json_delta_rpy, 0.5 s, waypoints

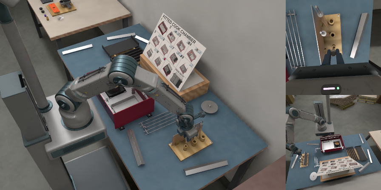R 517 -331 127, 18 0 -98, 6 -100 1, 16. Base. Camera -10 -899 1252, 30 61 -74, 89 -45 0

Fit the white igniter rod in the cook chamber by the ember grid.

{"arm": {"position": {"x": -22.4, "y": 60.8, "z": 93.9}, "rotation": {"roll": 0.1, "pitch": 0.1, "yaw": 0.0}, "grip": 0.00}}
